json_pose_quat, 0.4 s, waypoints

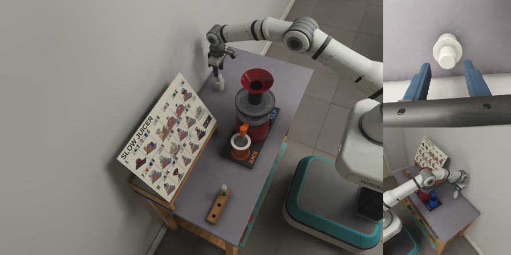R 781 -106 134, 0 0 -100, 3 100 0, 44. Camera 349 774 1177, 33 -43 -84, -89 -45 -12
{"arm": {"position": [0.781, -0.106, 0.134], "rotation": [0.000, -0.016, -1.000, 0.002], "gripper": 0.044}}

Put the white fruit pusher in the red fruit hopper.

{"arm": {"position": [0.781, -0.105, 0.094], "rotation": [0.000, -0.016, -1.000, 0.003]}}
